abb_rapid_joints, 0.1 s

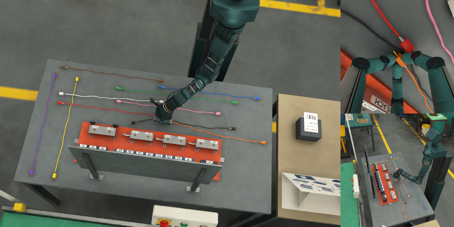R joints 34 3 111 -20 -79 -151, 362 -236 17, 1 0 -100, -40 91 0, 12, tips 0 -12 151, 16 9 151, -10 6 150. Torso joints 727. Base. Camera 1121 -226 1927, -39 1 -92, -12 99 6
MoveAbsJ [34.4,2.8,111.4,-19.8,-79.1,-150.5], vmax, fine, tool0;
g_MoveTo 11.7;
Set_thumb [0.0,-12.5,150.5];
Set_index [15.6,9.0,151.3];
Set_middle [-10.3,5.9,150.1];
Set_torso [727.0];
Set_base [0.0,0.0,0.0];

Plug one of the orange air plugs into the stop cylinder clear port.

MoveAbsJ [34.5,2.6,111.1,-19.7,-78.9,-150.7], vmax, fine, tool0;
g_MoveTo 26.7;
Set_thumb [0.0,-23.5,152.5];
Set_index [19.6,12.0,152.3];
Set_middle [-20.3,11.9,152.1];
